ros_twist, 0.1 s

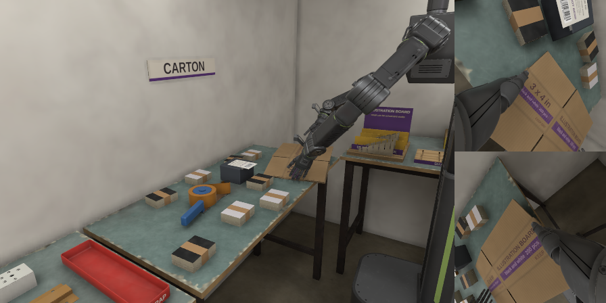R 536 -150 122, 2 97 -24, 38 -23 -90, 29, tips 47 87 63, 22 121 81, 4 136 76, -15 128 72, -34 103 72. L 480 198 91, 37 -91 -18, -30 -29 91, 27, tips 46 -87 62, 22 -121 81, 6 -133 80, -13 -126 76, -33 -104 71. Base. Camera 81 1410 531, 52 -80 -30, -85 -53 -4

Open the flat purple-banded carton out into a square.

right_twist: {linear: {x: 0.000, y: 0.000, z: 0.000}, angular: {x: -0.01, y: -0.02, z: 0.02}}
right_gripper: {position: 0.013}
right_thumb: {thumb_x: 0.000, thumb_y: 0.000, thumb_z: 0.000}
right_index: {index_x: 0.000, index_y: 0.000, index_z: 0.000}
right_middle: {middle_x: 0.000, middle_y: -0.015, middle_z: 0.013}
right_ring: {ring_x: 0.000, ring_y: -0.010, ring_z: 0.008}
right_little: {little_x: 0.000, little_y: 0.000, little_z: 0.000}
left_twist: {linear: {x: 0.000, y: 0.000, z: 0.000}, angular: {x: 0.00, y: 0.00, z: 0.00}}
left_gripper: {position: 0.012}
left_thumb: {thumb_x: 0.000, thumb_y: 0.000, thumb_z: 0.000}
left_index: {index_x: 0.000, index_y: 0.000, index_z: 0.000}
left_middle: {middle_x: -0.012, middle_y: 0.005, middle_z: -0.007}
left_ring: {ring_x: 0.000, ring_y: 0.000, ring_z: 0.000}
left_little: {little_x: 0.000, little_y: 0.000, little_z: 0.000}
cmd_vel: {linear: {x: 0.000, y: 0.000}, angular: {z: 0.00}}
